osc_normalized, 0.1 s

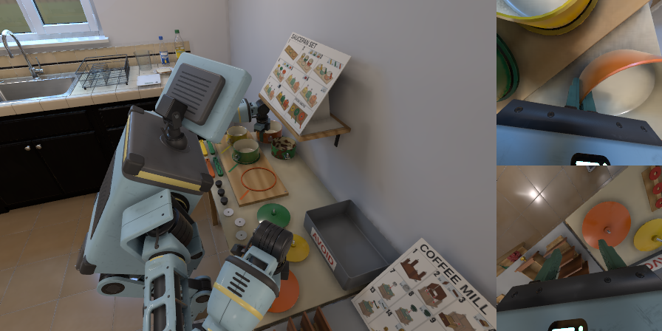R 301 -427 927, -1 0 -100, 41 91 -1, 70. L 628 480 790, 2 1 -100, 77 64 2, 3. Base. Camera 153 -728 1602, 24 75 -62, 95 -31 -1

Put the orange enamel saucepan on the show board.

[0.000, 0.000, 0.000, 0.000, 0.000, 0.000, -0.27, -0.045, -0.005, 0.071, 0.023, -0.111, -0.003, 1.00, 0.000, 0.000, 0.000]
